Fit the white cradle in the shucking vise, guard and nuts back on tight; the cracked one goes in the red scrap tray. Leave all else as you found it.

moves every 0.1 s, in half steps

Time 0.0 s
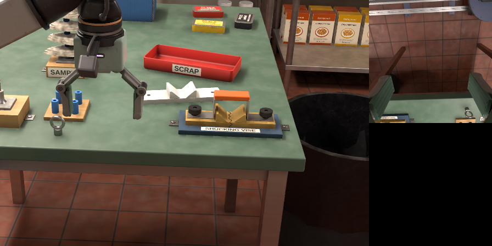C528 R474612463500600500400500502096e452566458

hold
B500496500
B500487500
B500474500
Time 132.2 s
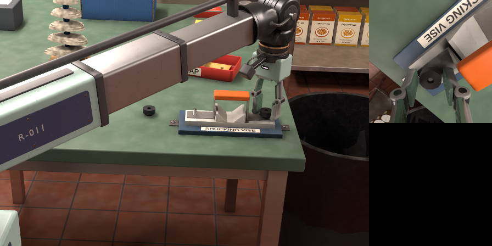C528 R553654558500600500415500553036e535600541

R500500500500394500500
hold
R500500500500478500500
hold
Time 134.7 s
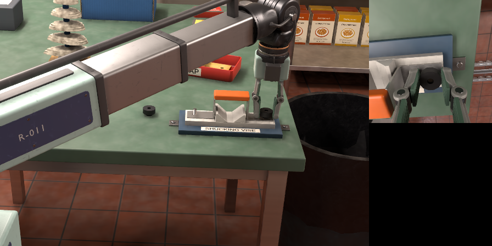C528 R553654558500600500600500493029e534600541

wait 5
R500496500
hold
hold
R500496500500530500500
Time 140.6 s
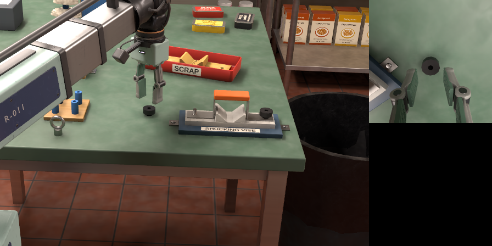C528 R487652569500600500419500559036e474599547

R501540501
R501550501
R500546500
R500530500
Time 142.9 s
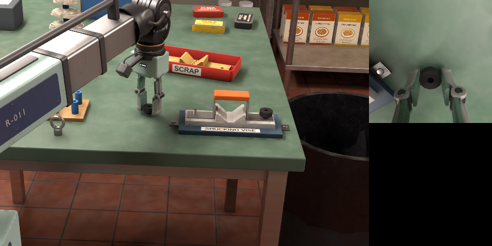C528 R487659569500600500411500546028e475604547

R509442495500378500500
R517442493499372501500
R525444489500368500500
R535452485500368500500
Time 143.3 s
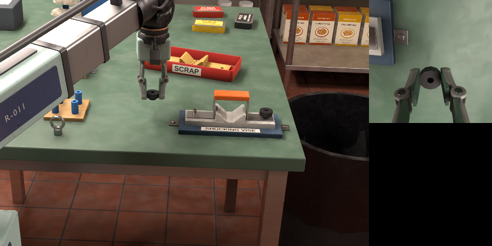C528 R489649568500600500403500477028e477596547

R544460483500366500500
R551472479500368500500
R555482478500366500500
R557492477500368500500
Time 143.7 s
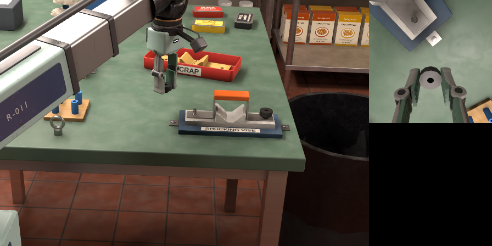C528 R497644565499600500445500417028e484591544

R558496475499366499500
R558498475500368497500
R558500475501370499500
R555500478500380500500
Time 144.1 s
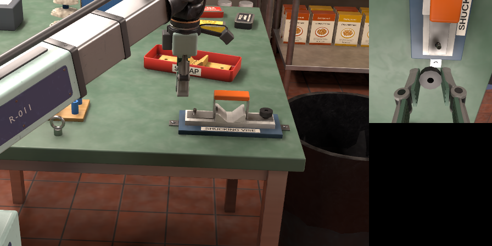C528 R507643561500600500517500401028e492591541

R548500482500396500500
R532500488499430499500
hold
R503500497500486500500
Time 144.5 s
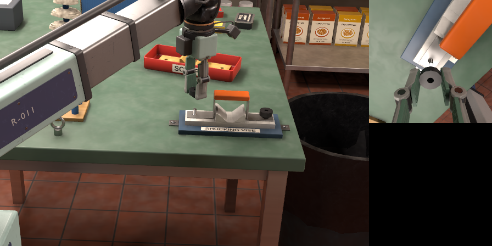C528 R513643558500600500559500420028e497591539

R500500500
hold
hold
R500518500
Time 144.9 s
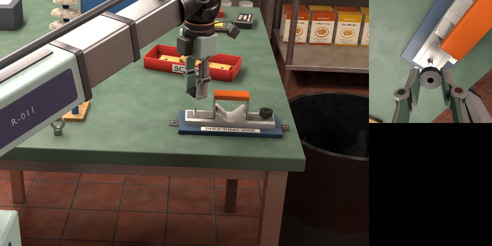C528 R513643558500600500561500421028e498591539

R499536499
R499544499
R499542499
R500534500
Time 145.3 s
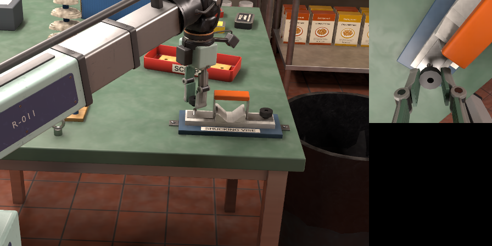C528 R513649558500600500561500421028e497596539

R500530500500508500500
R501520501500550500500
R500510500500598500500
R500502500500634500500
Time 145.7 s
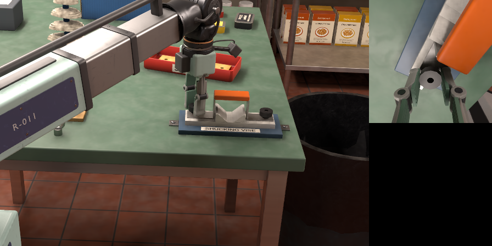C528 R513653558500600500542500409028e497599539

R501502501500650500500
R501502501500656500500
R501502501500658500500
R501502501500658500500
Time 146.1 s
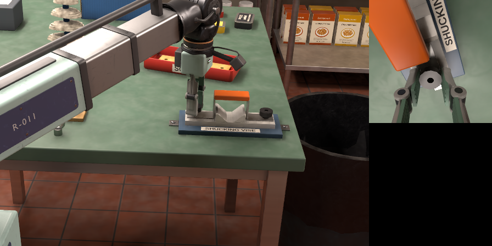C528 R513653558500600500458500409028e497599539

R501502501500658500500
R500502500500656500500
R501502499500656500500
R501502499500658500500
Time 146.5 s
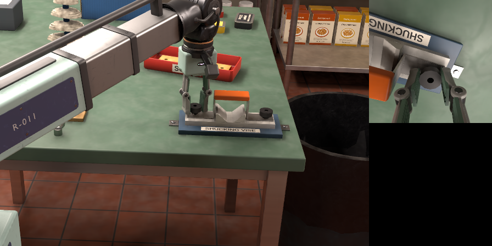C528 R513653558500600500403500476028e497599539

R501502499500658500500
R501502499500658500500
R501502499500658500500
R501502499500658500500
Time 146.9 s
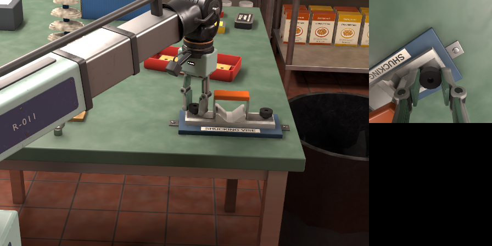C528 R513653558500600500421500561028e497599539

R501502499500658500500
R500502500500658500500
R499502499500658500500
R499502499500658500500
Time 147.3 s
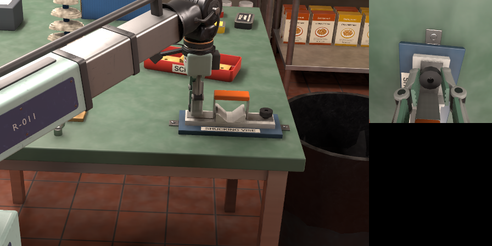C528 R513653558500600500499500600028e497599539

R499502499500656500500
R499502499501656501500
R499502499501658501500
R500502500500658500500
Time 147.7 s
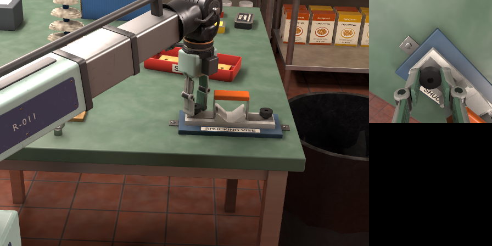C528 R513653558500600500577500564028e497599539

R500502500500658500500
R500502500500658500500
R500502500500650500500
R500502500500608500500
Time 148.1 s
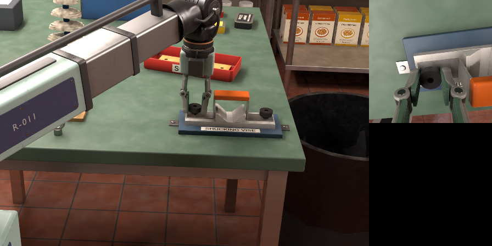C528 R513653558500600500598500480028e497599539

R500502500500560500500
hold
hold
hold
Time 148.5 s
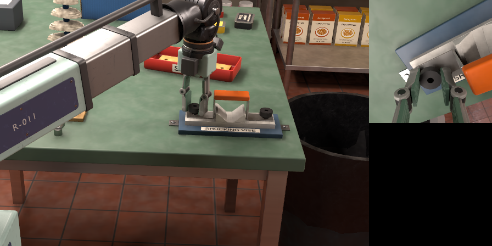C528 R513653558500600500589500455028e497600539

hold
R500500500500496500510
R501500501500486500507
R501498501500444500500
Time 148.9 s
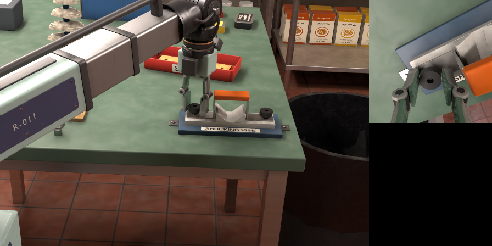C528 R513653558500600500591500459036e497600539

R501498501500398500500
R500498500500364500500
R500500500500350500500
R500500500500344500500
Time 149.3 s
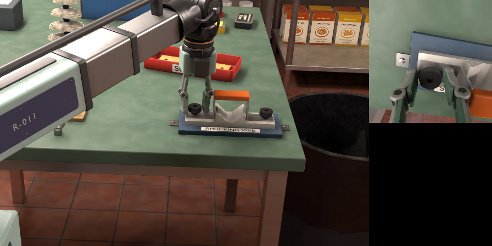C528 R513653558500600500595500531035e497599539

R500500500500344500500
R500500500500342500500
R500500500500344500500
R500500500500344500500
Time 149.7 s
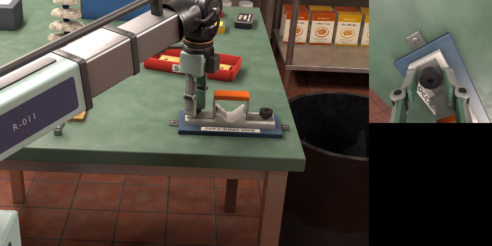C528 R513653558500600500535500594035e497599539

R500500500500344500500
R500500500500344500500
R500500500500342500500
R500500500500342500500
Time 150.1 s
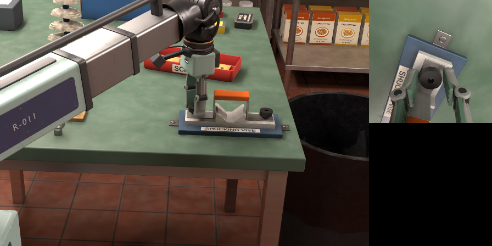C528 R513653558500600500449500586035e497599539

R500500500500342500500
R500500500500344500500
R500500500500344500500
R500500500500344500500
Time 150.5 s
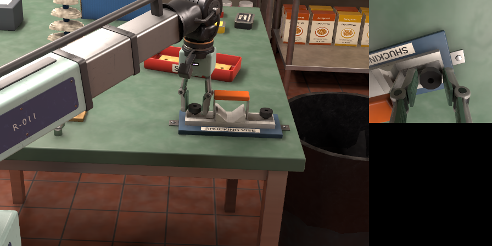C528 R513653558500600500401500514035e497599539

R500500500500344500500
R500500500500344500500
R500500500500344500500
R500500500500342500500
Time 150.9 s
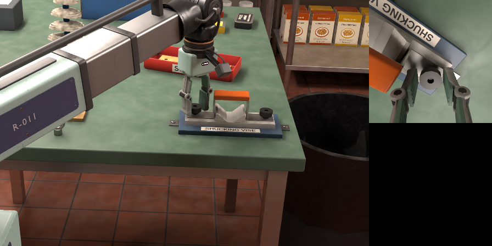C528 R513653558500600500426500432035e498599539

R500500500500342500500
R500500500500342500500
R500500500500344500500
R500500500500344500500
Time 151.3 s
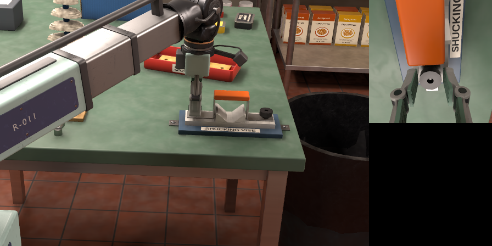C528 R513653558500600500507500400035e498599539

R500500500500352500500
R500500500501392499500
hold
R500500500500478500500
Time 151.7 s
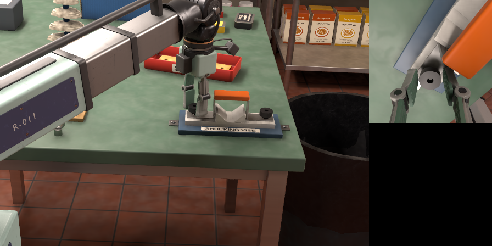C528 R513653558500600500560500420035e497599539

hold
hold
hold
R499500499500504500465
R497500500500514500500
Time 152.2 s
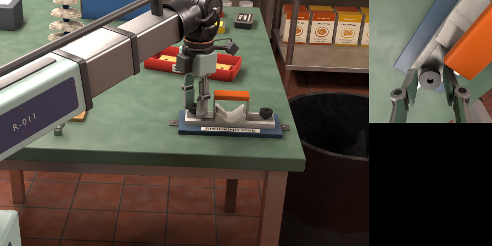C528 R513653558500600500561500421035e498599539

R499500501500554500500
R500500500500600500500
R500500500500636500500
R500500500500652500500
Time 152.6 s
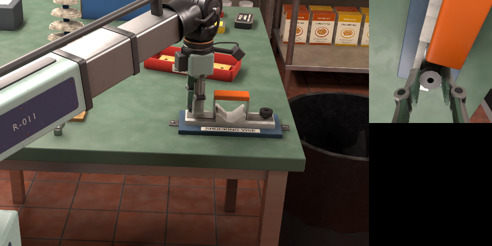C528 R513653558500600500521500402028e497599539

R500500500500656500500
R500500500500656500500
R500500500500656500500
R500500500500656500500
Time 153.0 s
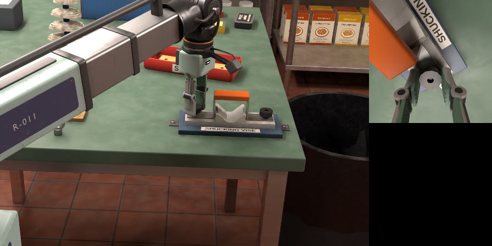C528 R513653558500600500437500422028e497599539

R500500500500658500500
R500500500500658500500
R500500500500658500500
R500500500500656500500
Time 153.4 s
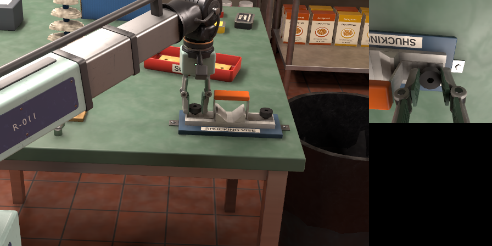C528 R513653558500600500400500500028e497599539

R500500500500656500500
R500500500500656500500
R500500500500656500500
R500500500500658500500
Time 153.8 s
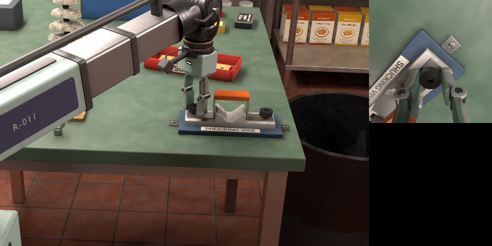C528 R513653558500600500437500578028e497599539

R500500500500658500500
R500500500500658500500
R500500500500656500500
R500500500500656500500
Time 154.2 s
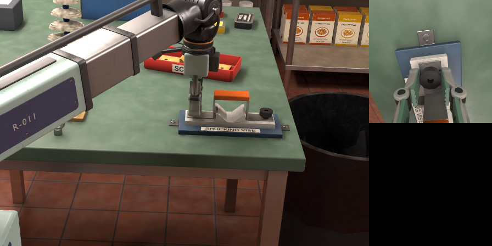C528 R513653558500600500522500598028e497600539

R500500500500656500500
R500500500500656500500
R500500500500658500500
R500500500500658500500
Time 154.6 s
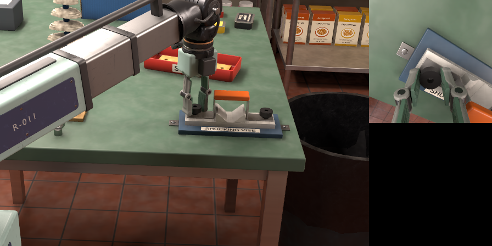C528 R513653558500600500589500545028e497600539

R500500500500658500500
R500500500500648500500
R500500500500606500500
R500500500500560500500
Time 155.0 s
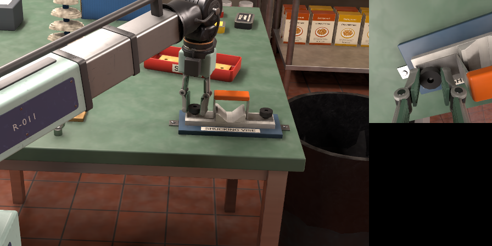C528 R513653558500600500594500465028e497600539

hold
hold
hold
hold
R500500500500496500510
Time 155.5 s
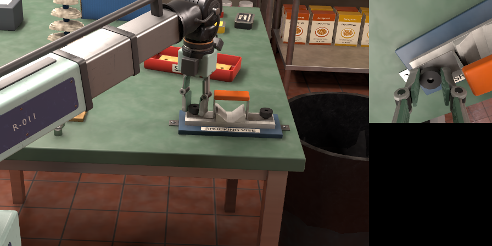C528 R513653558500600500589500455028e497600539

R500500500500486500507
R500500500500444500500
R500500500500400500500
R500500500500364500500
